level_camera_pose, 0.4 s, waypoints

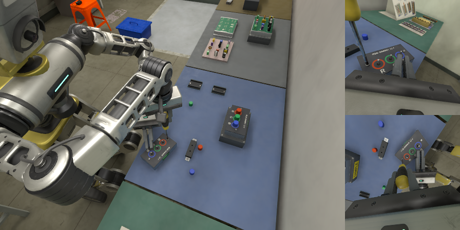R -49 508 345, 1 100 0, -95 1 -30, 24. L -117 637 315, 12 33 -94, -99 0 -12, 6. Base. Camera 1382, -4 81 58, 100 4 0
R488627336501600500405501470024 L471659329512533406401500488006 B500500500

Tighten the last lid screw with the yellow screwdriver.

R488626336500600500400500501000 L471660329512534407401500487008
